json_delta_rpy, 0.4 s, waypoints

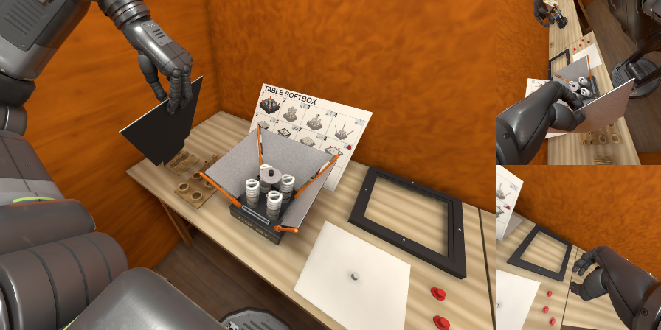R 425 -263 1141, 0 0 -100, 96 -27 0, 20, tips 15 29 124, 24 64 125, 6 64 125, -10 40 66, -21 40 59. L 313 366 1204, -2 19 -98, -21 96 19, 0, tips 15 -39 124, 23 -51 125, 7 -53 125, -10 -43 56, -22 -42 51. Base. Head 30 43. Camera 79 43 1394, 60 37 -71, 50 -86 -2

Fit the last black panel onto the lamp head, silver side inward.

{"right": {"position": {"x": 0.2, "y": -0.1, "z": 0.2}, "rotation": {"roll": 0.1, "pitch": 0.0, "yaw": 0.0}, "thumb": {"thumb_x": 0.0, "thumb_y": 0.1, "thumb_z": 0.0}, "ring": {"ring_x": -0.1, "ring_y": 0.0, "ring_z": -0.2}, "little": {"little_x": -0.4, "little_y": 0.1, "little_z": -0.8}}, "left": {"position": {"x": -29.9, "y": -96.1, "z": -13.3}, "rotation": {"roll": 2.5, "pitch": 1.3, "yaw": -37.6}, "thumb": {"thumb_x": 2.5, "thumb_y": -14.2, "thumb_z": -6.0}, "index": {"index_x": -2.2, "index_y": 9.2, "index_z": -3.8}, "middle": {"middle_x": -0.8, "middle_y": 6.1, "middle_z": -3.0}, "ring": {"ring_x": -0.1, "ring_y": -0.2, "ring_z": -0.2}, "little": {"little_x": 0.6, "little_y": 0.8, "little_z": -0.4}}}
